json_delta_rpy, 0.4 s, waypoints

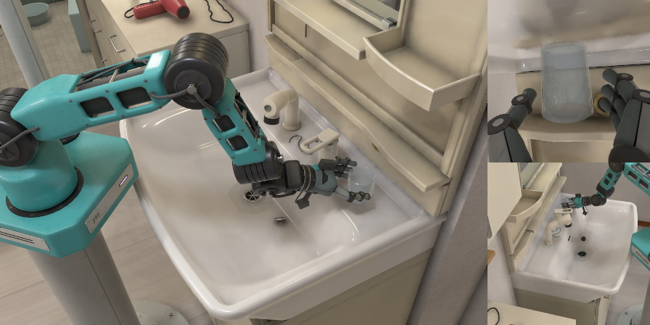R 651 271 830, 77 51 -38, -55 84 1, 74, tips 0 -45 122, 19 44 123, 0 44 123, -19 44 123. Camera 696 -507 1590, -28 69 -67, 94 32 -6

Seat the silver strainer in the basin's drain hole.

{"arm": {"position": {"x": -57.7, "y": -32.4, "z": 1.0}, "rotation": {"roll": -2.7, "pitch": 7.9, "yaw": -0.3}, "grip": 0.69, "thumb": {"thumb_x": 0.0, "thumb_y": 1.6, "thumb_z": 0.0}, "index": {"index_x": 0.0, "index_y": -0.2, "index_z": 0.0}, "middle": {"middle_x": 0.0, "middle_y": -0.4, "middle_z": 0.0}}}
